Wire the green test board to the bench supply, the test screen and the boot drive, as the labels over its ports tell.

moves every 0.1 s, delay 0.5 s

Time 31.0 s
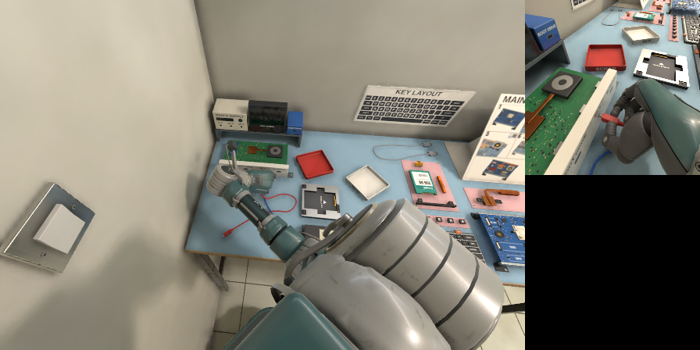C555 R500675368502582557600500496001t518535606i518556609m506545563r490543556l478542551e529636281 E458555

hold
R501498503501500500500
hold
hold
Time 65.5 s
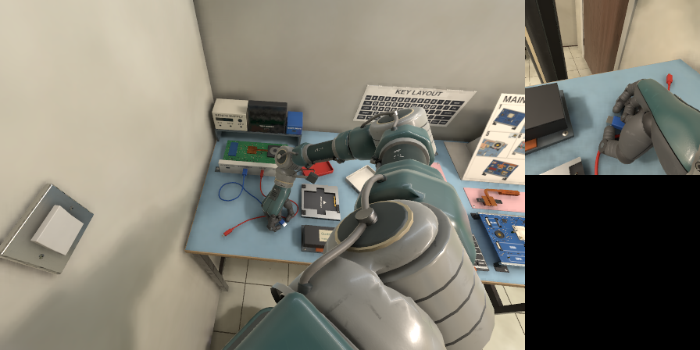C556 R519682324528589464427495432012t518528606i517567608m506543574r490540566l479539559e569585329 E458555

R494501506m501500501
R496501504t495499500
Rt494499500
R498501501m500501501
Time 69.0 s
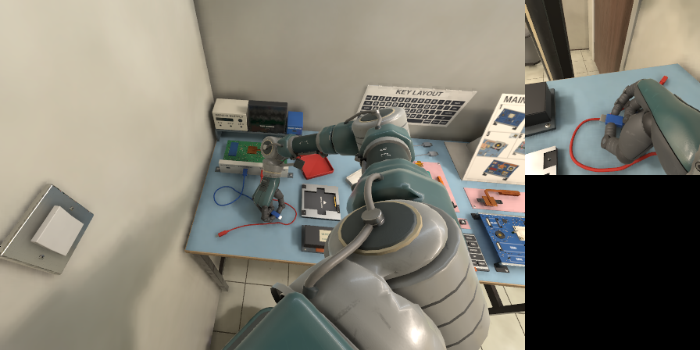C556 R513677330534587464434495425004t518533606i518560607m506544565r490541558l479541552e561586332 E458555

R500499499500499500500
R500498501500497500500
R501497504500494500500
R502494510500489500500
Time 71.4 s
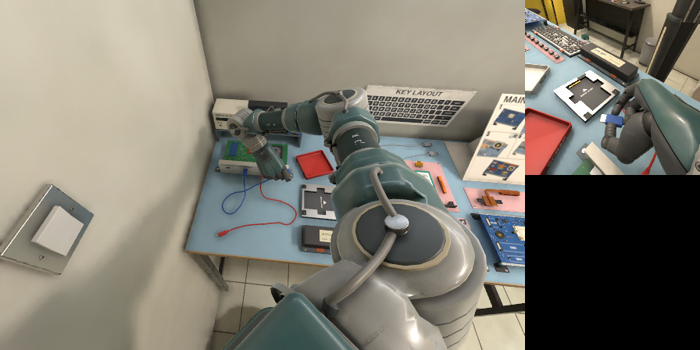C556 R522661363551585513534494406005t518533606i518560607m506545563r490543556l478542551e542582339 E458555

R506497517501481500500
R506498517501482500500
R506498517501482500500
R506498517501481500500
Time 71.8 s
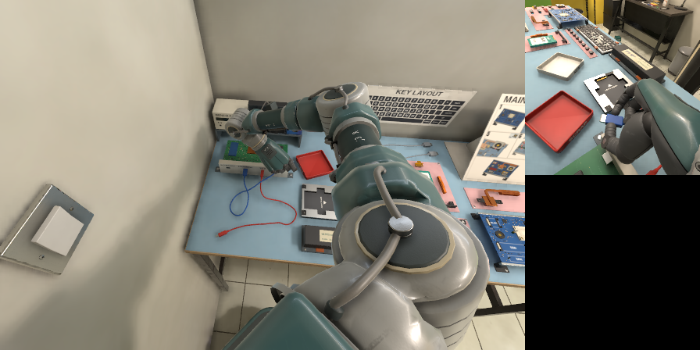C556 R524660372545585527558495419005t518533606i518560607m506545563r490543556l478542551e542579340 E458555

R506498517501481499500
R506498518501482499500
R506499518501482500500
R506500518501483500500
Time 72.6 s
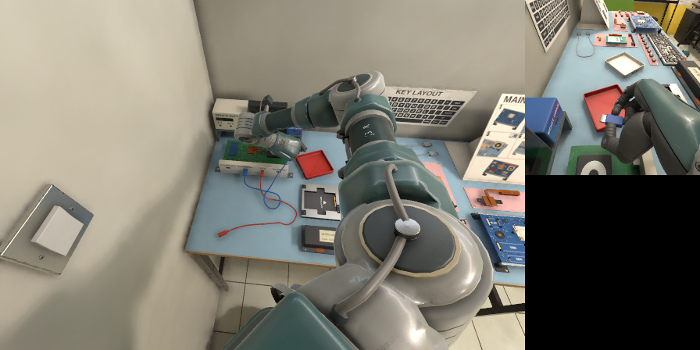C556 R528659389525584548592495461005t518533606i518560607m506545563r490543556l478542551e548574341 E458555

R501501508
R500499503
hold
hold
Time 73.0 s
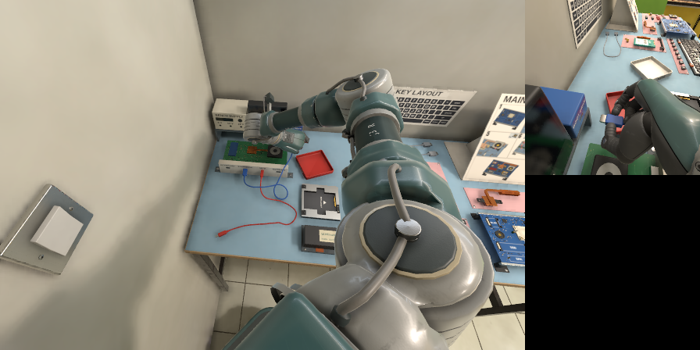C556 R530660399515583553598495479005t518533606i518560607m506545563r490543556l478542551e550573340 E458555

hold
R501499500500500501500
R501498502
R501498504500500501500
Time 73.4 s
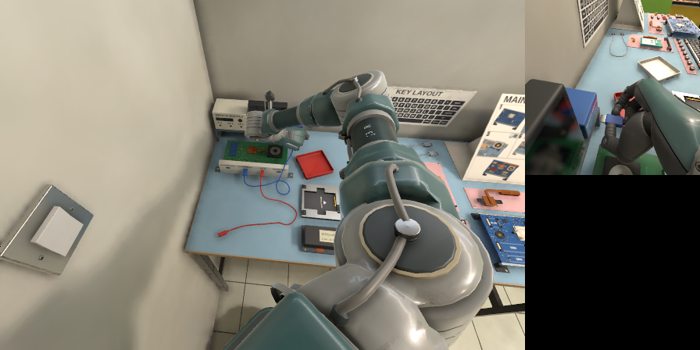C556 R530661402515583553598495480005t518533606i518560607m506545563r490543556l478542551e549574340 E458555

R500498504500500501500
R500499501500500501500
R500499499
hold
hold
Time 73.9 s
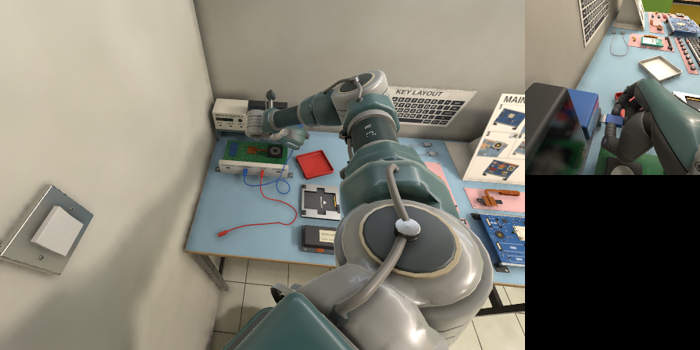C556 R530661403514584553598496480005t518533606i518560607m506545563r490543556l478542551e549574340 E458555

R500499500500501500500
R500499501499501500500
R500499502
R500499502
R500499502
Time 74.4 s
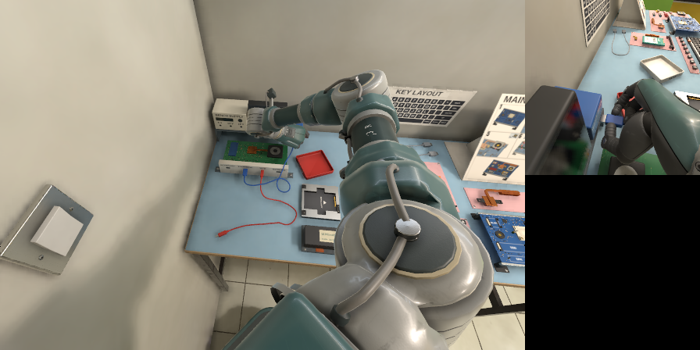C556 R530661404513584553598497480005t518533606i518560607m506545563r490543556l478542551e549574340 E458555

R500499502
hold
hold
hold
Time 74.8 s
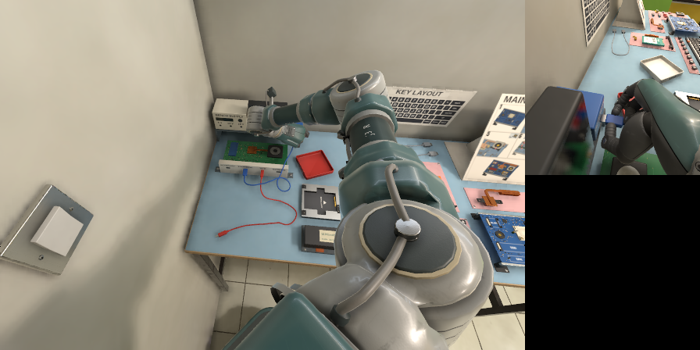C556 R531661405514584552598497479005t518533606i518560607m506545563r490543556l478542551e548574340 E458555

hold
hold
Rt502512494i502488494m500500501r500500501l501499501
Rt503521488i504481488
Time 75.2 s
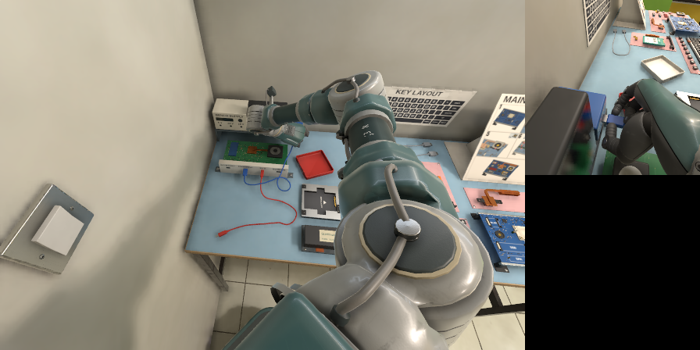C556 R530661406514584552598497479005t517533606i518560607m506545563r490543556l478542551e548574341 E458555

R501499499500499500500t504526483i505477483
Rr500500499
R501498499499499500500i506476483m500500499r500501499l500501500
R501499500499498500500t505526482
R501499500
R501499500
R501499501
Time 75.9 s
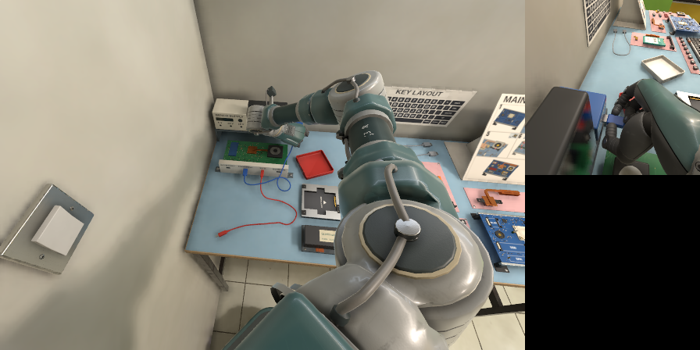C556 R531661406513584552598497480004t517533606i519560608m506545564r490542557l479541552e548574341 E458555

R501498503499502500500
R501498505
R502498507500503500500
R502498506
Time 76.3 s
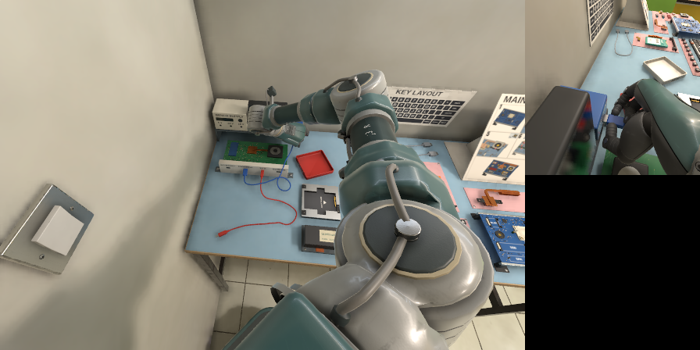C556 R530661406512585551598497482004t517534607i518560608m506545563r490543556l478542551e548574341 E458555

R501498506501502500500
Ri506475481r500500499l500500499
hold
hold
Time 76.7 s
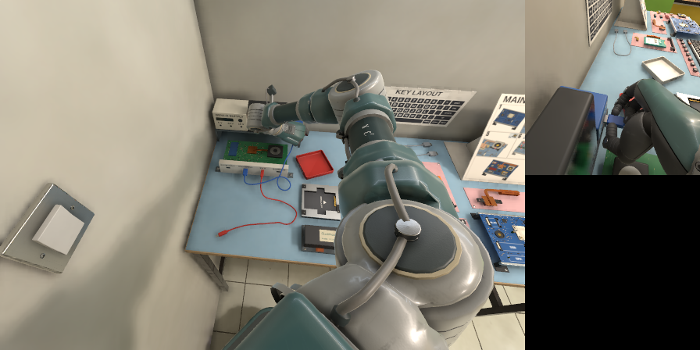C556 R531661407513586550598497480004t516534606i518560608m506545563r490543556l478542551e547574341 E458555

hold
hold
hold
R501499499
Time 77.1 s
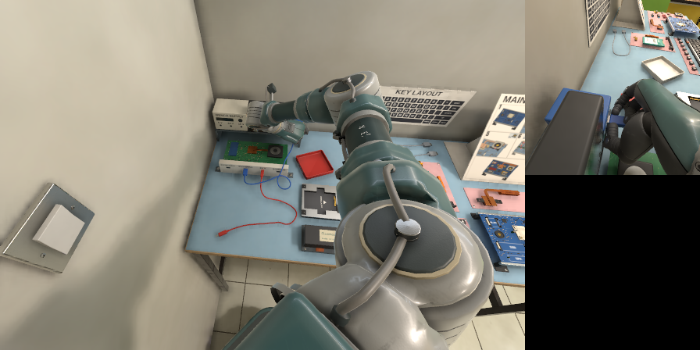C556 R531660408514585550597497477004t515534606i518561609m506545563r490543556l478542551e546575341 E458555

R500499499t505520488i504480486
R500499498t502507496i501492496
Rt500499500i500501500
Rt500498500
Rt500498500i500503500
Rt500497501i500503500
Rt500494501i499505499m500500502r500499501l500499501
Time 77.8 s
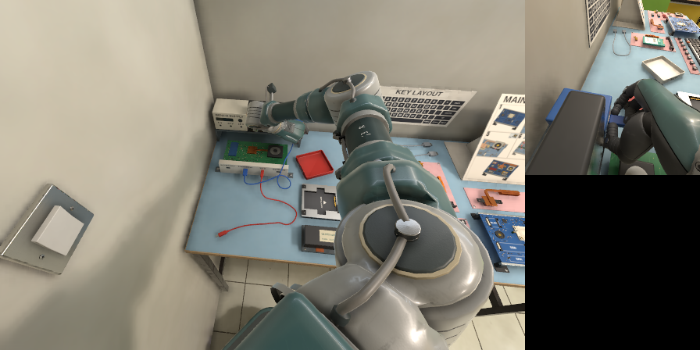C556 R530660408514585550597497477004t516534606i518561609m506545563r490543556l478542550e546575341 E458555

Rt501496500m500499505r500499502l501497503
Rt502497500i499502499m500500506r500498506l500499504
Rm500500506r500499504l501499506
Rt503499500m500500506r500497504l501499505
R500499497500498500500m500499505r500498503l500500503
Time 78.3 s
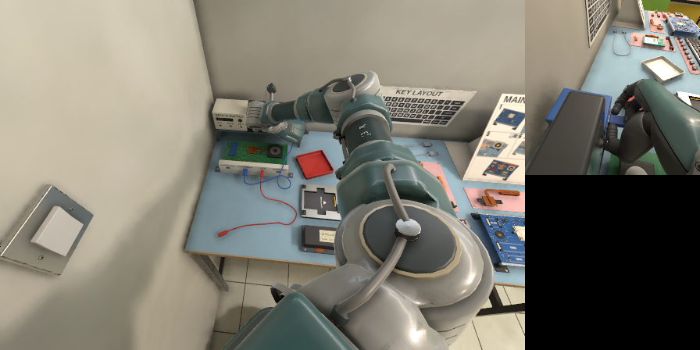C556 R530660408514585550597497477007t515532606i518563609m506545563r490543556l478542550e546574341 E458555

R500500495500497499500t503499500r500499503l500500502
R500500493500495499500i500499500r500500502l500500502
R499500491500494499500t500501500r500500502
R500500491500494499500t499501500r500500502
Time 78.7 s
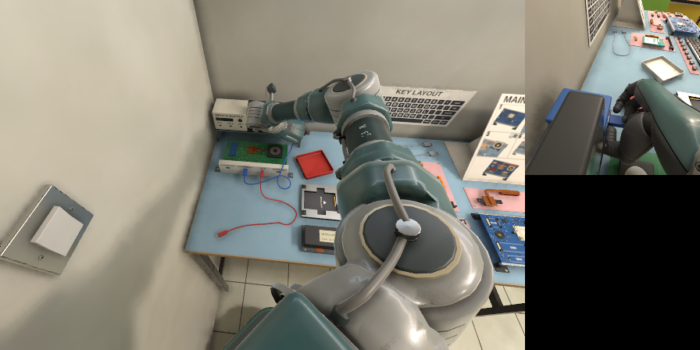C556 R530660408514585550597497477013t516528606i517567608m506545569r490541560l478540555e546574341 E458555

R500500493500496499500r500501501e504496499
R500500495500498500500r500501501e500497501
hold
hold
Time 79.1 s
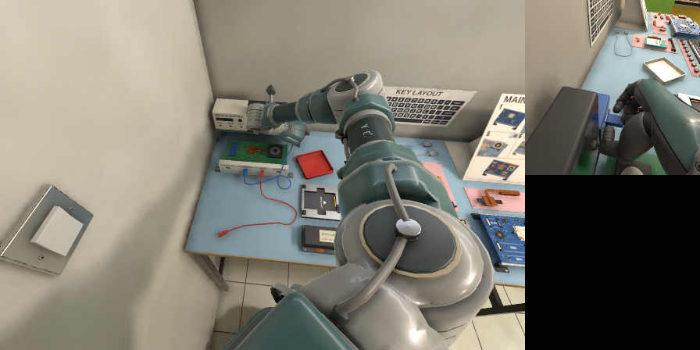C556 R530661406513585551598496482013t519527606i517567608m506543574r490539564l478540558e548574341 E458555

Rt500502500i501497500
Rt500505500i501495500
hold
Ri500495500
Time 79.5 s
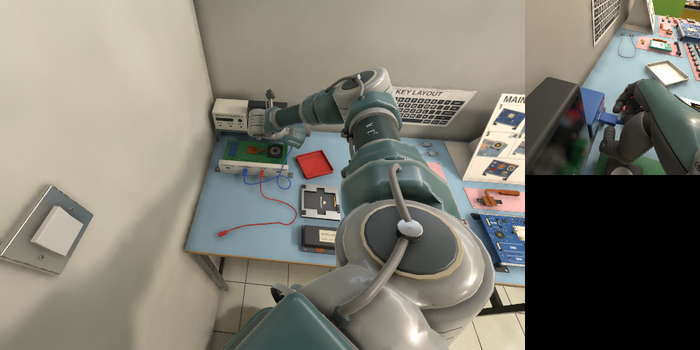C556 R530661404510585551599495488012t518528606i517566608m506543574r490540565l478539559e550572341 E458555

Ri500495500
Rt500501498i500496498
Rt501512493i503487492m500500498r500501498l501500498
Rt503521487i505480485m500500497r500500497
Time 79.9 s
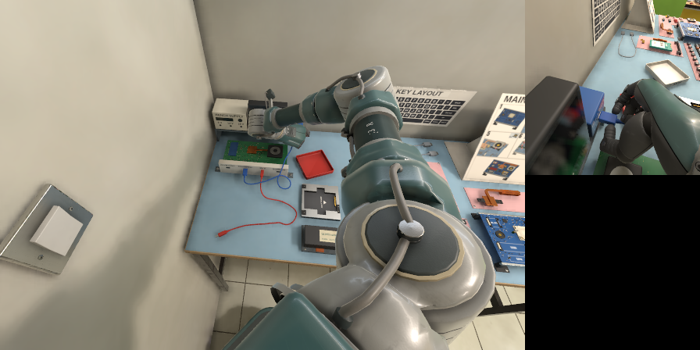C556 R530661404510585551599495488006t518532606i518562608m506543574r490540566l478539559e550572341 E458555

Rt503524485i505478483m500500497l501500497
Rt503525485i504476483m500500497r500500497
R500499499t503526484m500500497r500500497l501500498
Rt503526483i505475482m500500497l500500498
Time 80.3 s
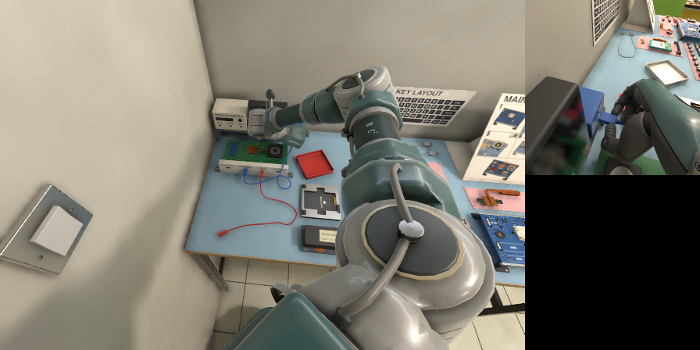C556 R530661404510585551599495488005t518532606i518559608m506543574r490540566l478539559e550572341 E458555

R501500500m500500497r500500497l500500498
R501500501
R501500503500502500500m500500497r500501497l500501498
R500499504
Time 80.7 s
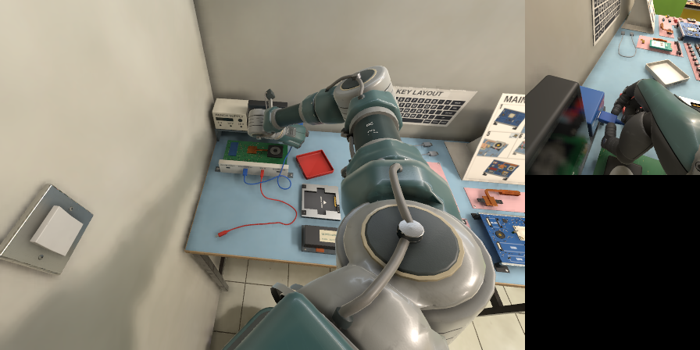C556 R530661404510585551599495488004t518533607i519559608m507544569r490540562l479539556e550572341 E458555

R500498505501502500500
R500498506501502500500m500501498r499501498l500501498
R500498506
R500499505500501500500
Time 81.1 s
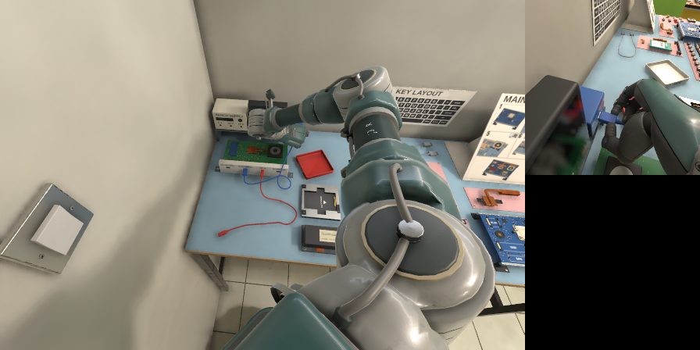C556 R530661404510585551599495488003t518533607i519559609m507544567r490540559l479539554e550572341 E458555

Ri506474479m500501499r500502499l500501499
hold
hold
R500499503
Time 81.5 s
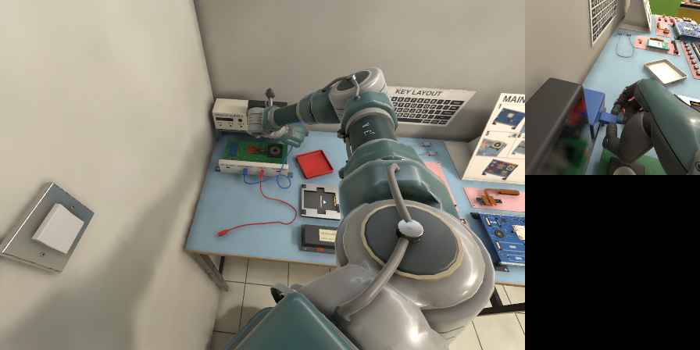C555 R530661406512585551599495485003t516534606i518560609m507544564r490541557l478541551e548573342 E458555

R500499502
R500499500
R500499499
R500499498
R500499497
hold
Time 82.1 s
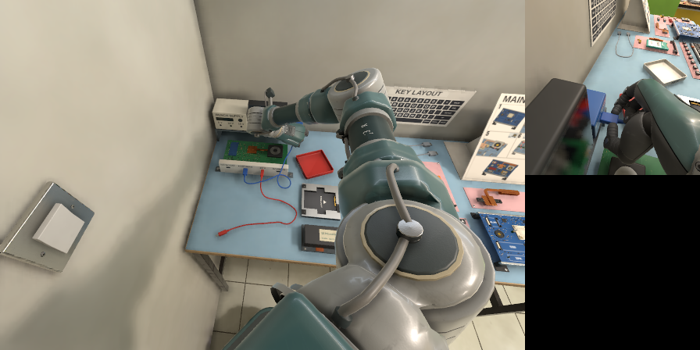C555 R530661406513585551599495484004t515534606i518560609m507545563r490543556l478542551e547573342 E458555

Rt506524484
hold
hold
R500499498
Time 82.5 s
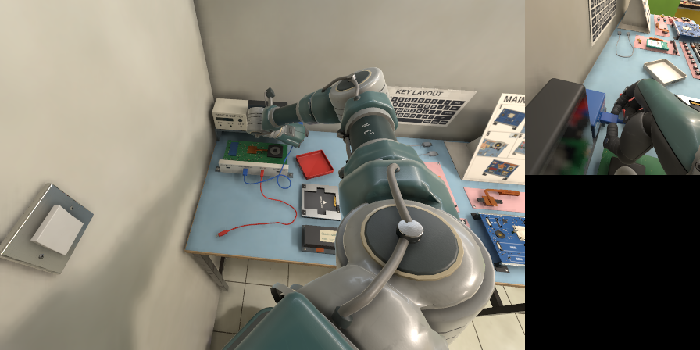C556 R530661405513585551599495484004t516534606i518560609m507545563r490543556l478542551e548573341 E458555

Rt504519489i504480485
Rt501507497i501492496
R500499499t500499500i500501500
hold
Rt500498500i500502500
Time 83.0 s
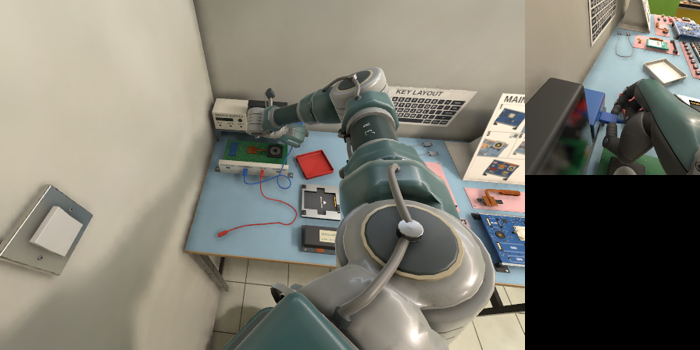C556 R530661404512585551599495484004t517534606i518560609m507545563r490543556l478542551e548573341 E458555

Rt500497501i500502500
Rt500494500i499507499m500499502r500499501l500499501
Rt500493501m500499505r500499502
R500497498t501500500i500501499m500500506r500498506l501498505
R499492496t501503500i500497500m500500506r500499504l501499504
R499485493i500496500m500500506r500498504l501499506
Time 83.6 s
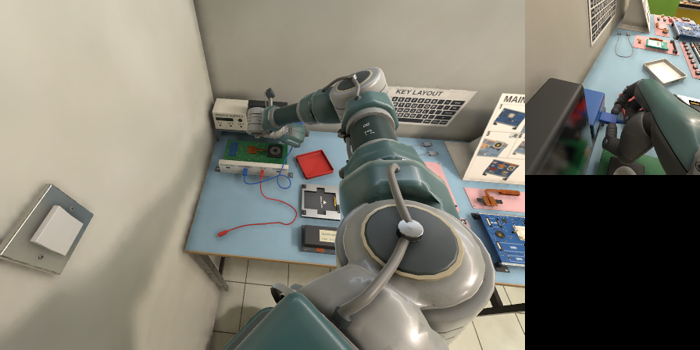C556 R530661405513585551599495484006t516533606i518561609m507545563r490543556l478542551e548573341 E458555

R497479486m500499505r500499505
R494477479500499500500m500500502l500499504
R492483469m500500502l500500502
R490492461500498500500r500500502l500500501
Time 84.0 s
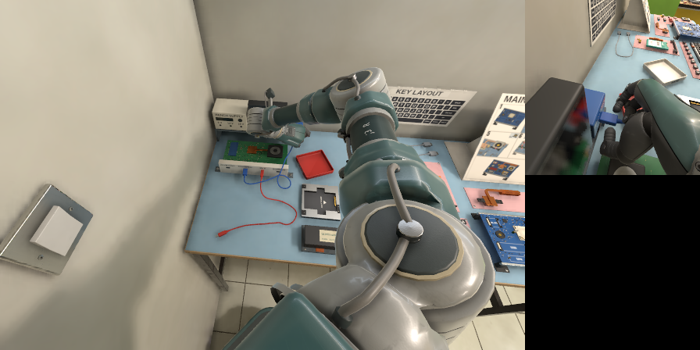C556 R530660404512585551599495484013t517527607i518566608m507545568r490541559l478540554e549572341 E458555

R489499456499498500500
R489503454499498500500
R489508455
R489513457499499500500
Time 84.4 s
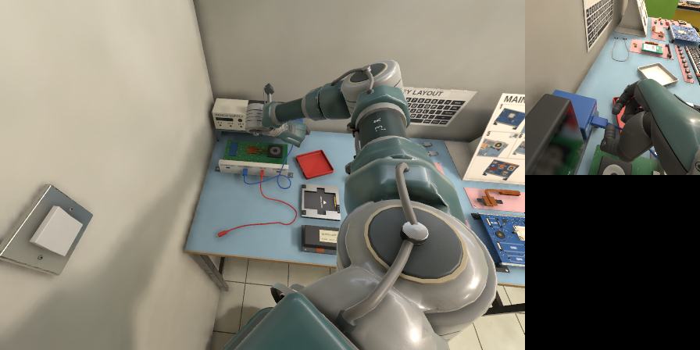C556 R529653399512585551599495485009t517530607i518564608m507544573r490540564l479540558e553569340 E458555

R489518460
R489519464
R492515473
R495509482
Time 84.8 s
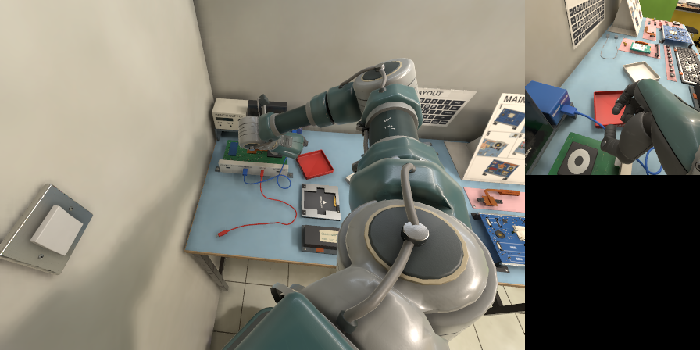C556 R524652380510586551599495488009t517530607i518564608m507544574r490540566l478539559e557569339 E458555

R498504491
hold
hold
hold
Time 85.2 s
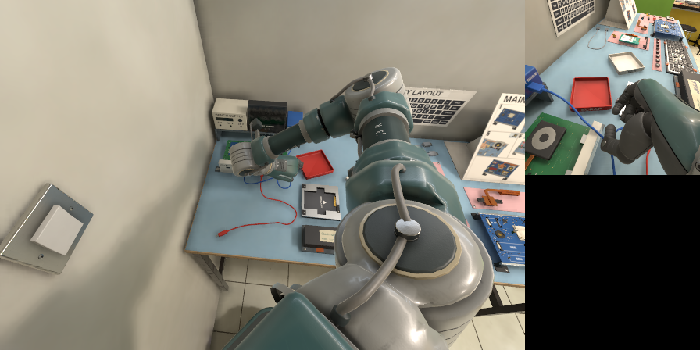C556 R520659365510586550599495489009t517530607i518564608m507544574r490540566l478539559e554573339 E458555

hold
hold
hold
hold
R504504499t500501499i500499499
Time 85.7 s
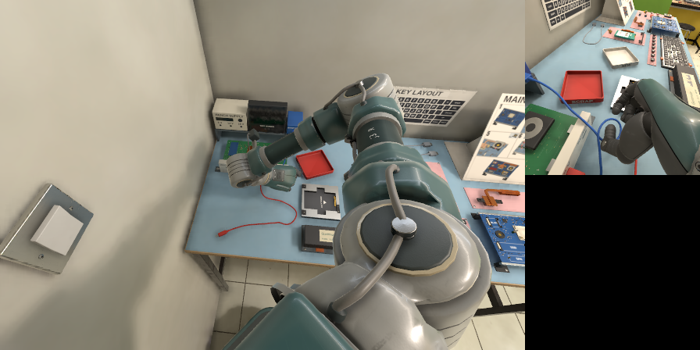C556 R519662361510586550599495489009t517530607i518564608m507544574r490540566l478539559e552575339 E458555

R509511498t500501500
R514518496i500499500
R516521495500500499500e501505498
R512520496
R505517497
R502512498
R500508499
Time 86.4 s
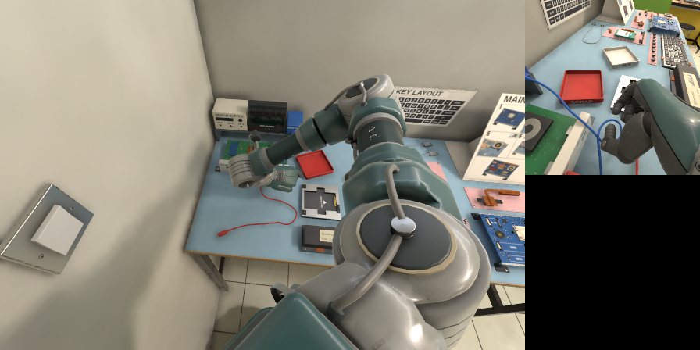C556 R521665361510586550599495489008t517531606i518563608m507544574r490540566l478539559e553576339 E458555

hold
hold
hold
R500502500
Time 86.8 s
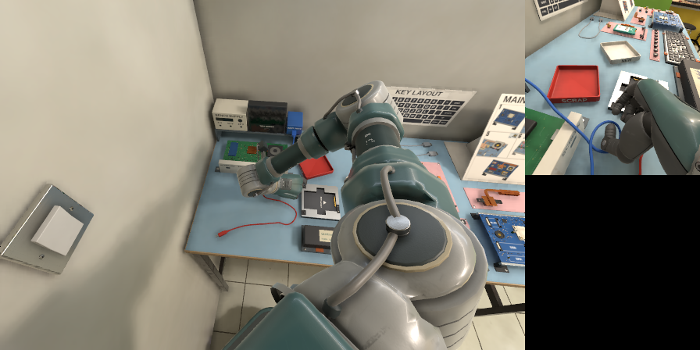C556 R526673360511586550599494489007t517531606i518563608m507544574r490540566l478539559e552579338 E458555

R500505501t500502500i500497500
Rt500504500i501495500
Rt500504500i501495500
Rt500503500i501494500
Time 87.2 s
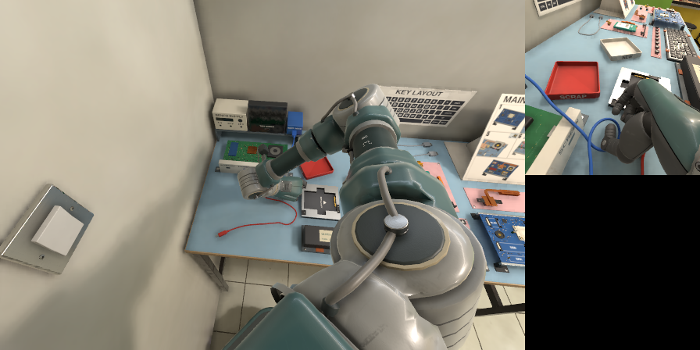C556 R526675360511586550599494489007t517531606i518563608m507544574r490540566l478539559e551580338 E458555

Rt500502500i500495500
Rt500502500i500495500
Rt500502500i501495499
Rt500503500i501495499
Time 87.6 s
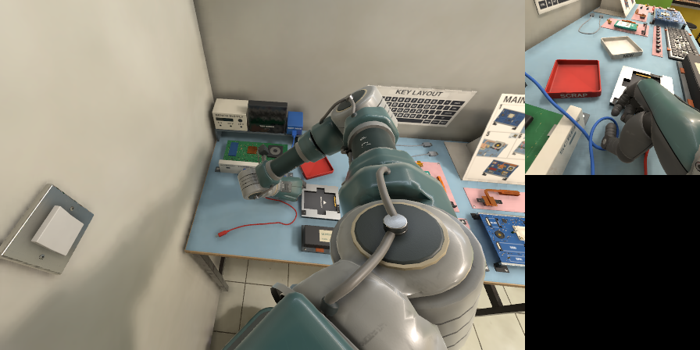C556 R526676361511586550599494489003t517534607i518559608m507544574r490540566l478539559e551581338 E458555

Rt500503500i501495499
R499496499t500505499i501495498
R497491500t500506499i500498498
R496485500t500503498i500497497
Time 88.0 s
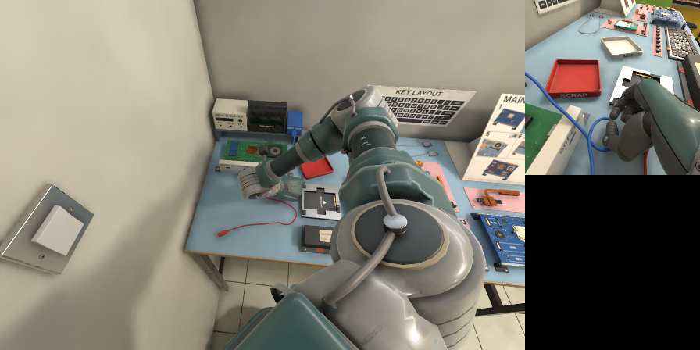C556 R526676361511586550599494489000t517537607i519554609m507544574r490540566l478539559e551581338 E458555

R496481500t501505496i501494495m500499498r500501498l501500498
R495480500t501507495i502491494m500500497r500500497
R495481501l501500497
R496484501m500500497r500500497
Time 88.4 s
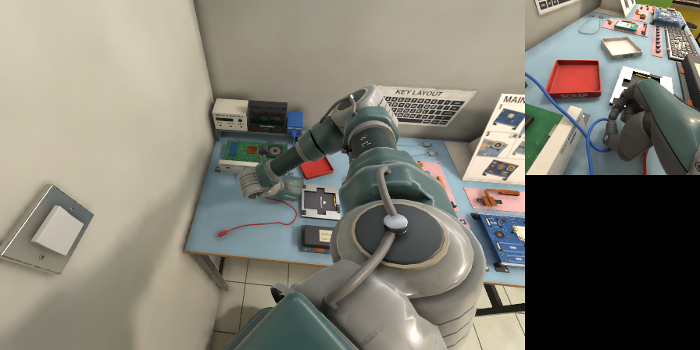C556 R525675361511586550599494489000t518538608i520552609m507544574r490540566l478539559e551580338 E458555

R497488501m500500497r500500497l500500498
R498494499m500500497r500500497l500500498
Rm500500497r500500497l500500498
Rm500500497r500500497l500501498
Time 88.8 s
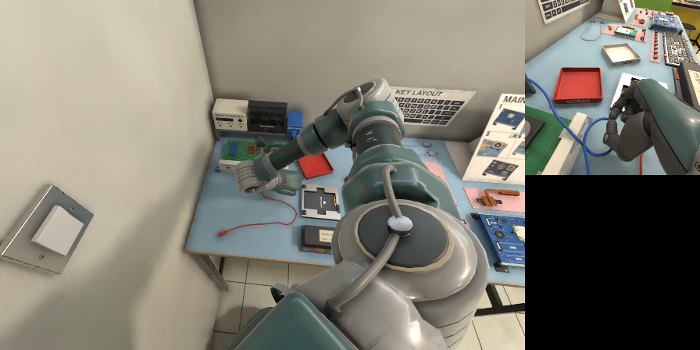C556 R523668361510586550599494489000t518538607i520552608m507544572r490540564l479540558e553577339 E458555

Rm500500497l500501498
R499499499m500500497r500501498l500501498
R497496502m500500497l500501498
R493492505m500501498r500501498
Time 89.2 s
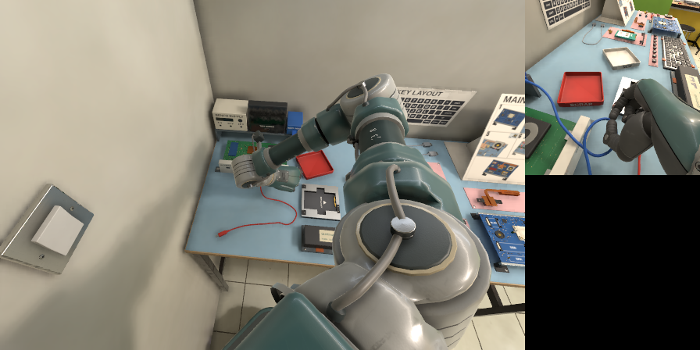C556 R522664362511586550599494489000t518538607i519552608m507544569r490540561l479540555e554575339 E458555

R487488511m500501498r499501499
R482486516
R479488522r499501499
R479492525r500502499
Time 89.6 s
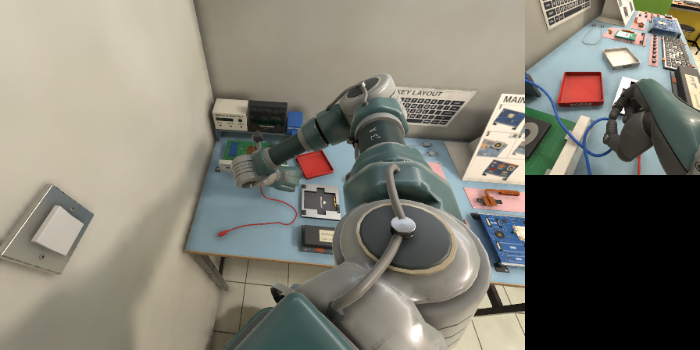C556 R522664362511586550599494489000t518538607i519552608m507544565r490540558l478541552e553575339 E458555

R479496527
R479499528
R479502527
R482505525501500500500
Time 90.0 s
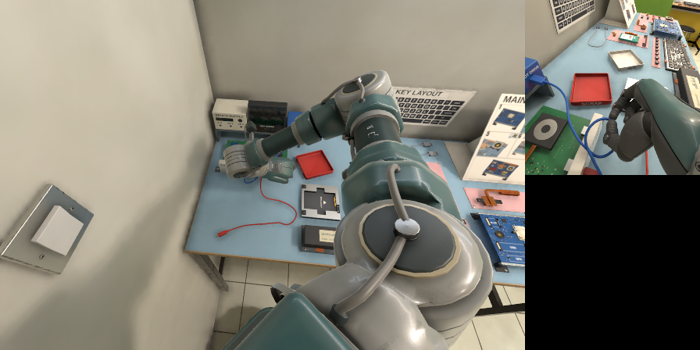C556 R516659368511586550599494489000t518538607i519552608m507545563r490541557l478541551e551574340 E458555

R486510522
R490514518
R494516512
R498515507
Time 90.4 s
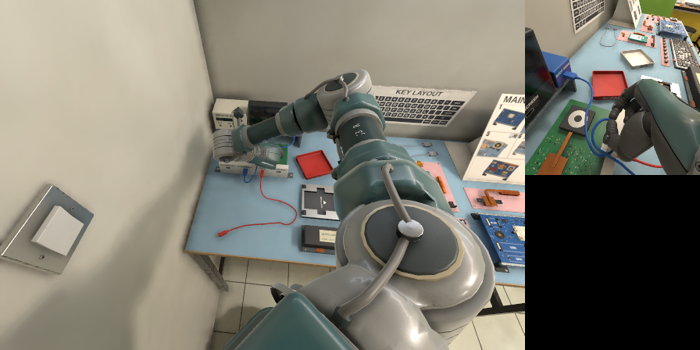C556 R507658380511586550599494488000t518538607i519552608m507545562r490543556l478541551e542574342 E458555

R500512502
R500507500
R500503499
hold
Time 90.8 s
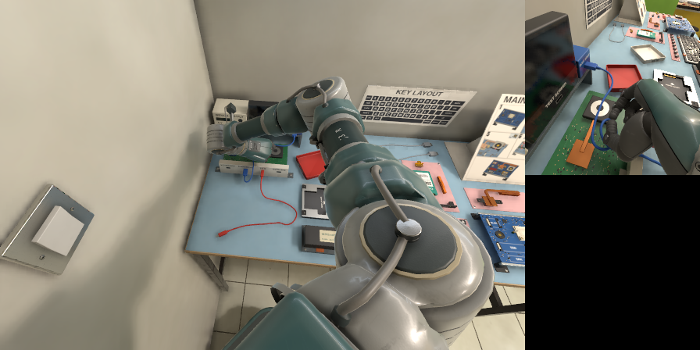C556 R501664390511586550599494488000t518538607i519552608m507545562r490543556l478541551e531579341 E458555

hold
hold
Rt500504497i500497497m500499503r500499502l500500501
Rt500497499i499505499m500498507r500499504l501498503
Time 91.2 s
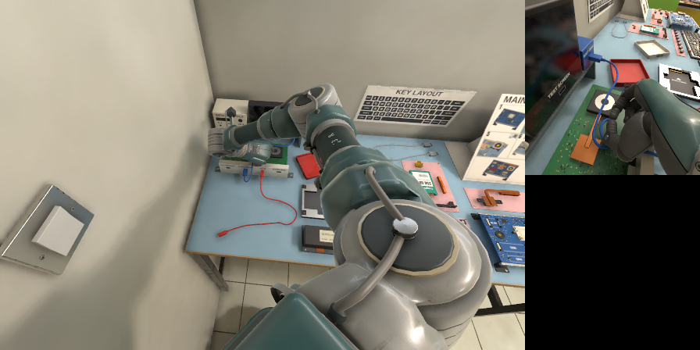C556 R501668391511586550599494488000t518538607i519552608m507545562r490543556l478541551e529581340 E458555

Rt500492501i499511499m500500508r500497507l501498507
Rt500491501i499512500m500500505r500498508
hold
Rt500498499i499503500m499499504r500500502l500500502
Rr500500501
R500498498t500499500i500501500
R500495498i500501500l500500501
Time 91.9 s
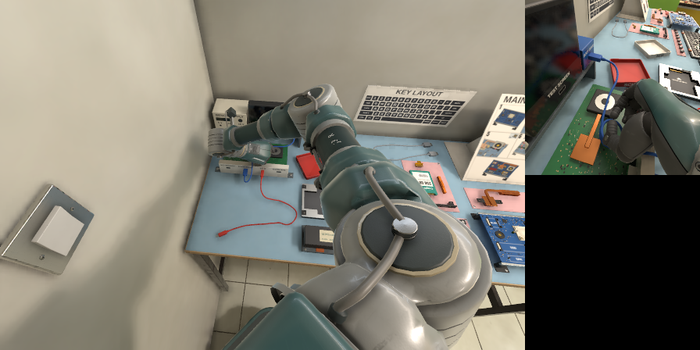C556 R501668391511586550599494488003t518534607i518559607m507544569r490541561l479539556e529581340 E458555

R499491498
R499485497
R499480494e505487504
R499476490
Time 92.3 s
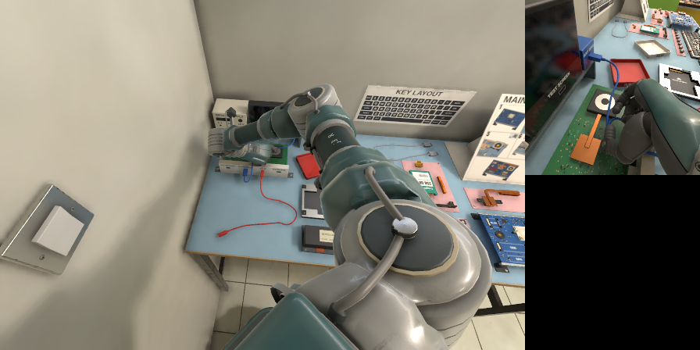C556 R501668391511586550599494488009t518530606i518565608m506543573r490540565l479539559e529581340 E458555

R500475486
R500478487
R500483490
R499491494
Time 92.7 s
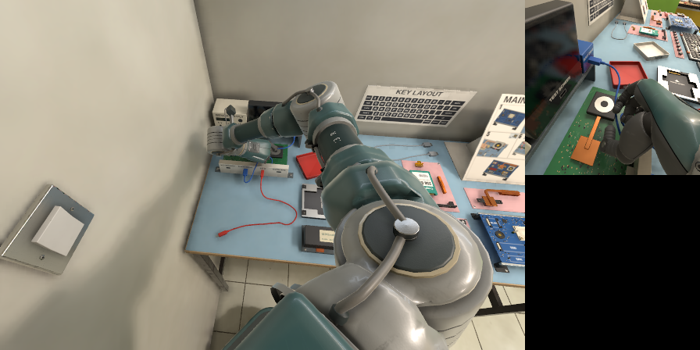C556 R501665390511586550599494488011t517529607i518566608m506543574r490540566l478539560e531579341 E458555

hold
hold
hold
hold
